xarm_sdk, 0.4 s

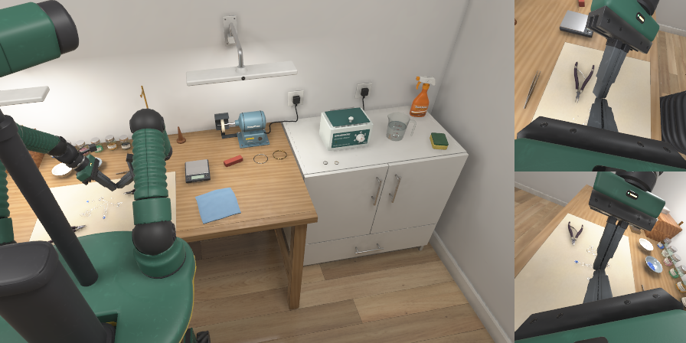R 547 7 112, 11 77 -63, 83 27 48, 0. L 542 38 111, 0 -50 -86, -100 0 0, 1. Base. Camera -584 -385 1103, 74 -11 -66, -16 -99 -3
right.set_servo_cartesian([546.6, 7.4, 111.7, 142.9, -37.4, 132.8])
right.set_gripper_position(0)
left.set_servo_cartesian([541.7, 38.0, 111.2, -179.8, -30.2, -90.4])
left.set_gripper_position(10)
base.move(0.0, 0.0, 0.0)

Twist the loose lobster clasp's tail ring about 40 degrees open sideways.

right.set_servo_cartesian([548.6, 7.8, 112.9, 135.2, -30.9, 142.2])
left.set_servo_cartesian([540.8, 37.3, 110.9, -179.8, -30.2, -90.5])
left.set_gripper_position(0)
base.move(0.1, 0.0, 0.0)
